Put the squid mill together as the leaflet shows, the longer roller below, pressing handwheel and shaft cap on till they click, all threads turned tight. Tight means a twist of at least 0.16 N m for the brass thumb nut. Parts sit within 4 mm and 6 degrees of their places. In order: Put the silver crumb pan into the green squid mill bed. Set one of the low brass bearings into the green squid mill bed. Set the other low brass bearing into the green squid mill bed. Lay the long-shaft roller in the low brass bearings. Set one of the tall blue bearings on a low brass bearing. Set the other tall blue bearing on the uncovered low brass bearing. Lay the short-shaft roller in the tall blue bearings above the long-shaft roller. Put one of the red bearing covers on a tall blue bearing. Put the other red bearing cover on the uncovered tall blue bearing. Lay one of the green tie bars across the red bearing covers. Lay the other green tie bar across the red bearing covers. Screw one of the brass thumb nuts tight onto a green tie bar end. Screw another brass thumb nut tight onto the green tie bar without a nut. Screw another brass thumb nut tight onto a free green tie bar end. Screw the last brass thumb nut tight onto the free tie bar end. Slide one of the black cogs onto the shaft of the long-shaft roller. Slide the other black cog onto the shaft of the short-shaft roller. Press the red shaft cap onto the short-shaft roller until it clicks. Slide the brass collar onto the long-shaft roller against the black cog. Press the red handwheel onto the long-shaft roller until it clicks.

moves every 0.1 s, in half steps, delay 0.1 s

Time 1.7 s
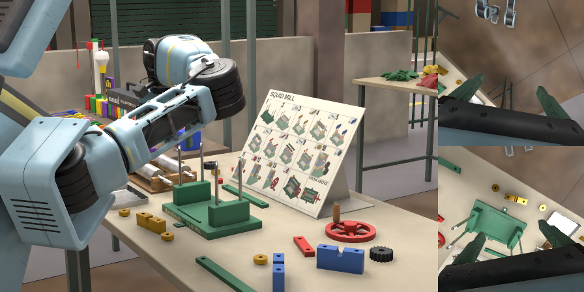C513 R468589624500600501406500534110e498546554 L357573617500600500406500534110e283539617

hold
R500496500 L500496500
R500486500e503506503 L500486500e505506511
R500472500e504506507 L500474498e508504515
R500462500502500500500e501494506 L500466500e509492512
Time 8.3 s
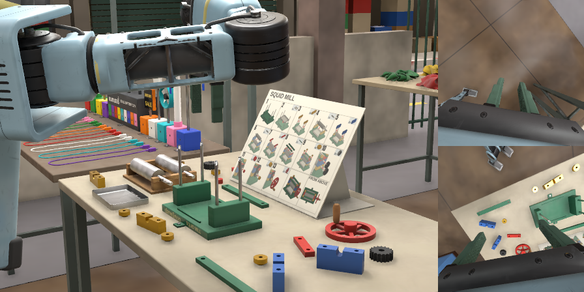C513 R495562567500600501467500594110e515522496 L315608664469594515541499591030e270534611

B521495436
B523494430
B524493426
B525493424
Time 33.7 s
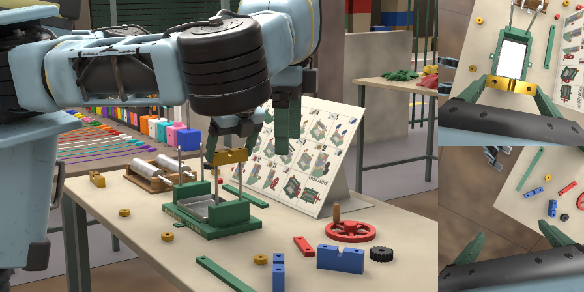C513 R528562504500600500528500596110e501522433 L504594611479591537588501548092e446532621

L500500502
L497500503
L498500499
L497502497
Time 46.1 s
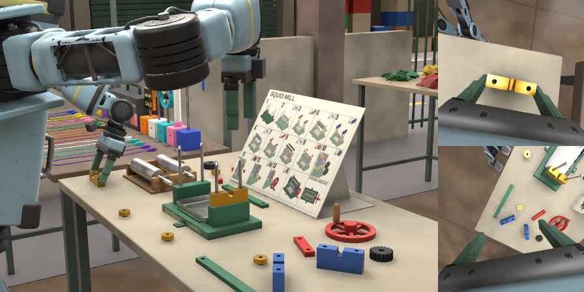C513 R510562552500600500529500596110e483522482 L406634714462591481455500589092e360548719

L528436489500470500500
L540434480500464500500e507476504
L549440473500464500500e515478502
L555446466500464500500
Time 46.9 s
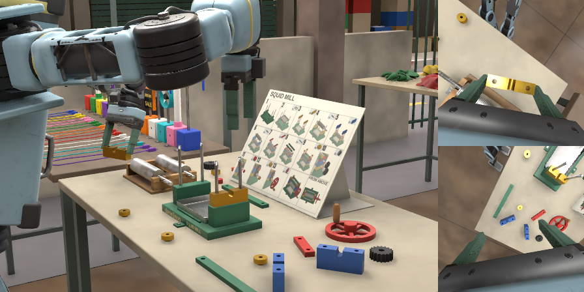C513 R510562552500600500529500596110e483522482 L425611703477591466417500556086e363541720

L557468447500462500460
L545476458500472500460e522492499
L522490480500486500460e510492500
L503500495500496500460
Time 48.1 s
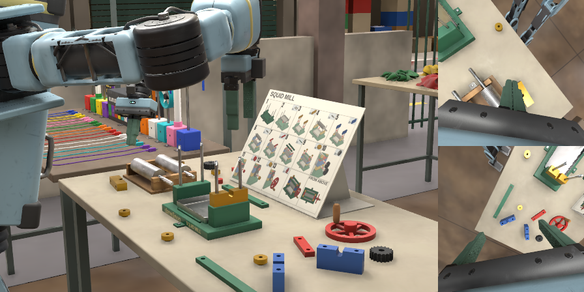C513 R510562552500600500529500596110e483522482 L436605693486591462407501536008e368539720

L497504505504520499540
L495504505506530499540
L493506506507536496540
L493506506505538497540
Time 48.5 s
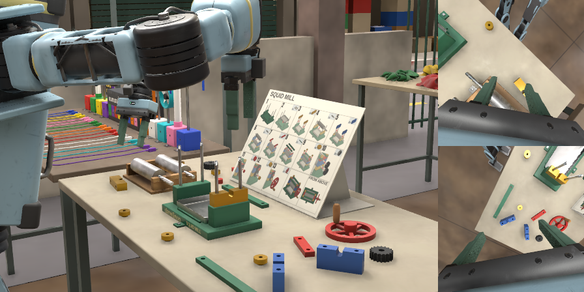C513 R510562552500600500529500596110e483522482 L435605694481593468415501552065e370539719

L494506508505538497538
L494506510505538495500
L494508508505538495500
L496508507505538495500
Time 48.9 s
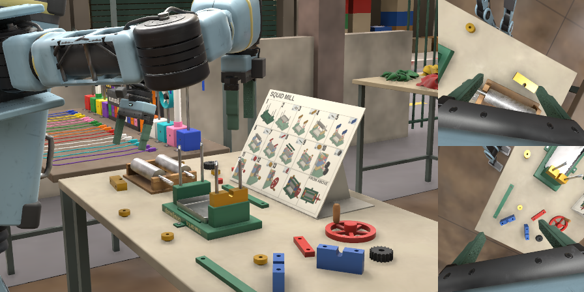C513 R510562552500600500529500596110e483522482 L433607696476594478433501574110e372539719

L496506507502538493500e502494500
L498506507502536493500
L498506507502536493500
L497508505502538491500
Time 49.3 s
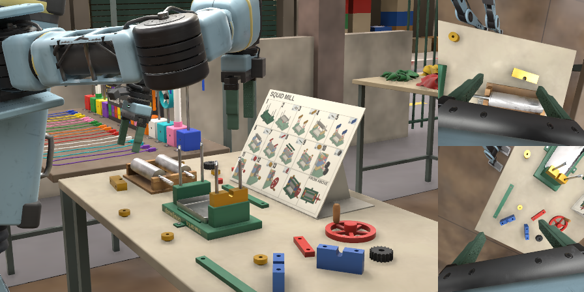C513 R510562552500600500529500596110e483522482 L433608697476596487457501590110e372539719

L498506507500538492500
L498506507500536492500
L497508505500536490500
L497506505498536490500
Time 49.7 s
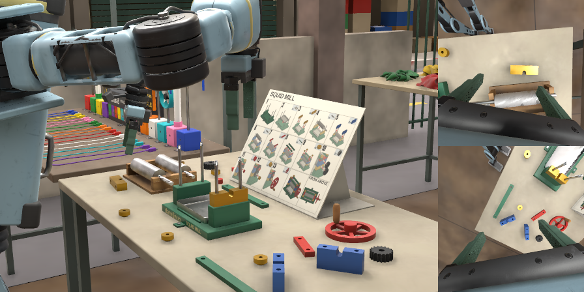C513 R510562552500600500529500596110e483522482 L432610698480598494484503599110e371539719

L497506505498538490500
L499506506498538490500e487494505
L499506504496536491500
L499506504496536491500
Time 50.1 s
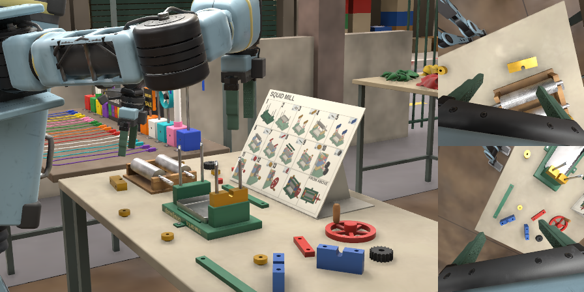C513 R510562552500600500529500596110e483522482 L432611699485599497513505599110e368539720

L499506504495536489500
L499506504496536491500
L499506504494536491500
L499506502494536491500
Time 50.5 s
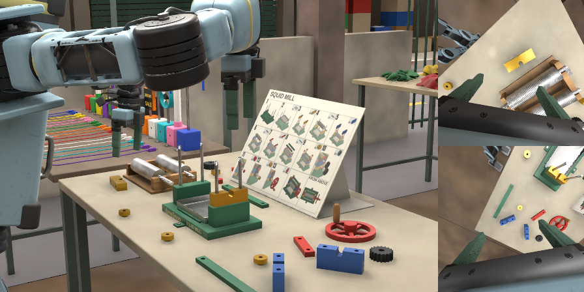C513 R510562552500600500529500596110e483522482 L432612700492600496540507592110e364539721

L499506502493536489500
L499506502491536490500
L497506503492536492500
L499506502492536492500e488496501
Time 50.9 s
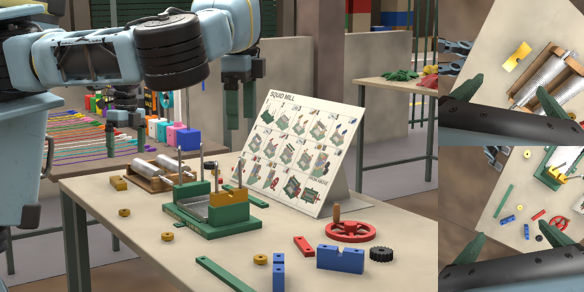C513 R510562552500600500529500596110e483522482 L431614701497600492564508577110e360540721

L499506502490536492500
L499506502490536492500
L496508501490536492500
L497504503490536492500
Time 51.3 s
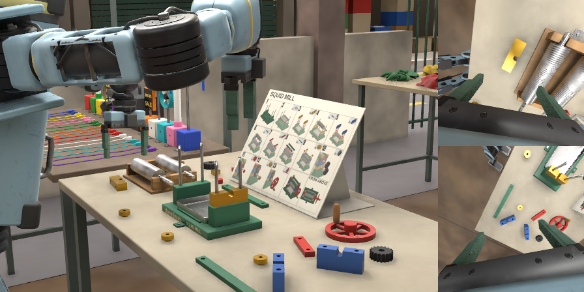C513 R510562552500600500529500596110e483522482 L431615701500599485583508556110e358540721

L496504501490538494500
L496506501490538494500
L496506501488536495500
L496504501489536497500
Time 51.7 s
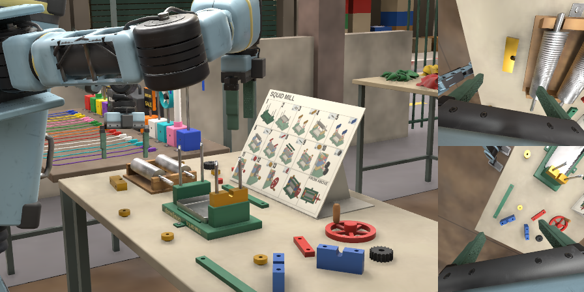C513 R510562552500600500529500596110e483522482 L430616702500598478595507530110e357541721

L496504501491536496500
L496506501489536497500e510500500
L494506501489538497500
L495504503489538497500
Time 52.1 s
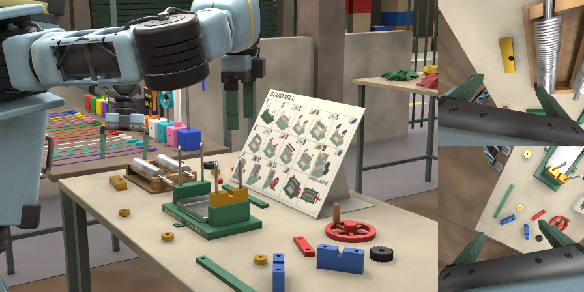C513 R510562552500600500529500596110e483522482 L429617702495595470600506502110e358542721

L493506504489536499500
L492506502490536500500
L494506501492538500500
L495504503492538500500
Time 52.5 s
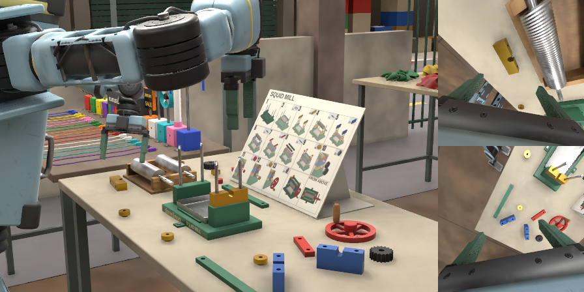C513 R510562552500600500529500596110e483522482 L427619702487593465596504474110e361543720

L493504504490536500500
L493506504490536502500
L493506504492538502500
L493506504492538502500e526500496
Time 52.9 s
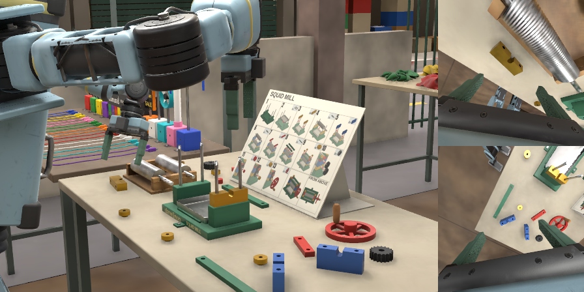C513 R510562552500600500529500596110e483522482 L426620703476590464585502448110e366545719

L491506506493538504500e527498493
L491504506495538503500
L493504506495536503500
L491508506495536505500
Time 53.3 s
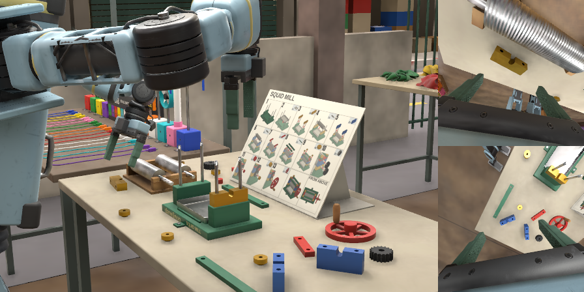C513 R510562552500600500529500596110e483522482 L424621704465588468567500426110e371545718

L493506506495538505500
L494506508497536505500
L495504505499528504500
L495502505499518504500
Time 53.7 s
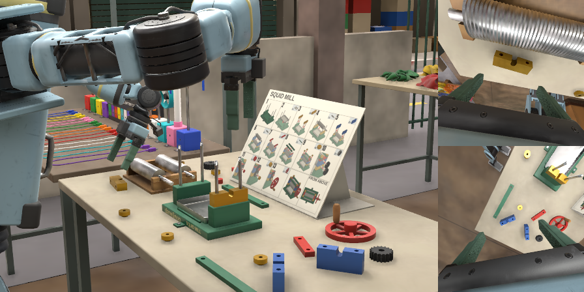C513 R510562552500600500529500596110e483522482 L422622706454585477545500411110e376547716

L499500502499510502500
hold
hold
L498518500502500500500
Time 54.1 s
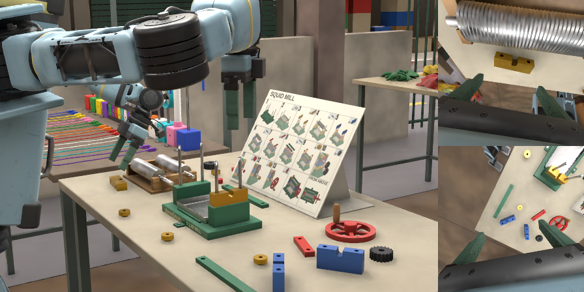C513 R510562552500600500529500596110e483522482 L422622706451585479539500408110e378547716

L498536500
L498550500
L500556500e514520490
L500552500e514518490
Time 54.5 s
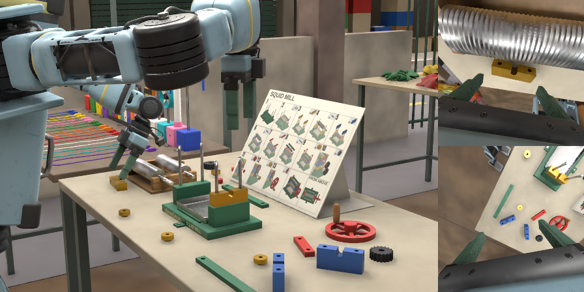C513 R510562552500600500529500596110e483522482 L422631706451585480539500408110e379550714

L500538500
L500520500
hold
hold
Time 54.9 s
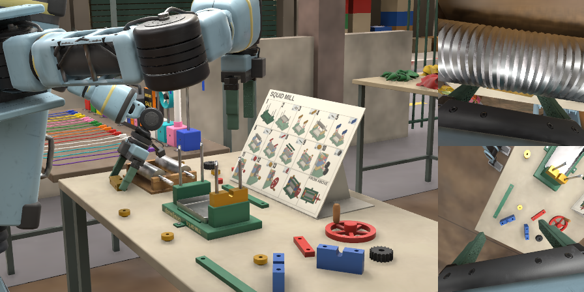C513 R510562552500600500529500596110e483522482 L422638706451585480539500408110e382554713

L500500500500500498460
L500500500500500498460
L500500500500500500460
L500500500500500502460
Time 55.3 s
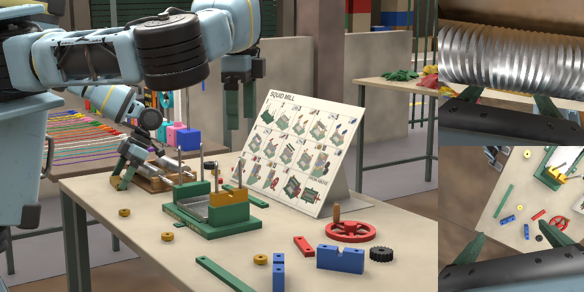C513 R510562552500600500529500596110e483522482 L422638706452585480539500408092e381554713

L500500500500500500490
L500500500502500500490
L500500500502500500490
hold
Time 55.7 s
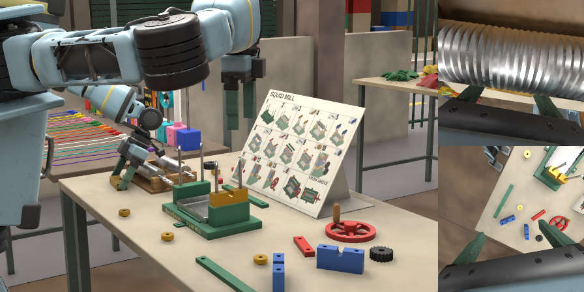C513 R510562552500600500529500596110e483522482 L422638706452585480539500408092e381554713

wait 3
L500484500
L500468500
L502458501506500490500
L504458501512500481500
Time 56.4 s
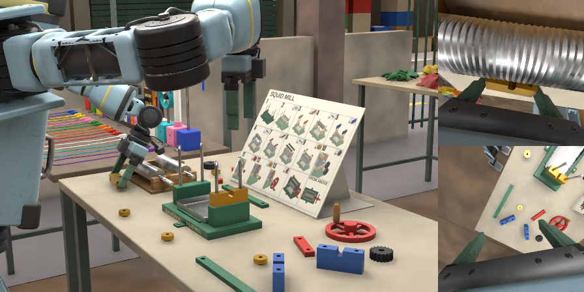C513 R510562552500600500529500596110e483522482 L422635706452585480539500408092e380552714

L502464501514500474500
L502472500515502469500
L498480499517502467500
L497482497517500467500
